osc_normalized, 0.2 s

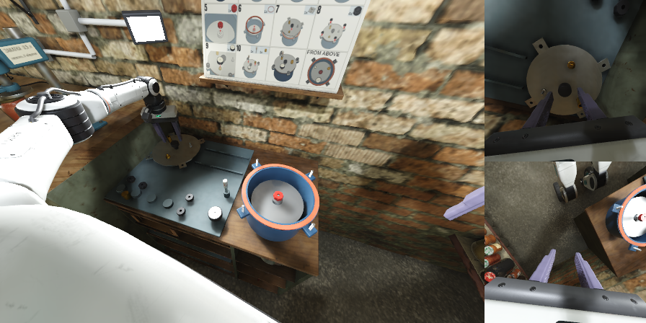R 421 -291 287, 0 0 -100, 51 86 0, 50. L 558 594 90, 12 7 -99, -52 85 0, 62. Base. Head 25 46. Camera 143 34 569, 63 29 -72, 42 -91 0

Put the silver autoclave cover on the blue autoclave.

[0.000, 0.000, 0.000, 0.000, 0.000, 0.000, 0.22, 0.002, -0.004, -0.091, 0.000, 0.000, 0.000, 0.03, 0.000, 0.000, 0.000, 0.000, 0.000]
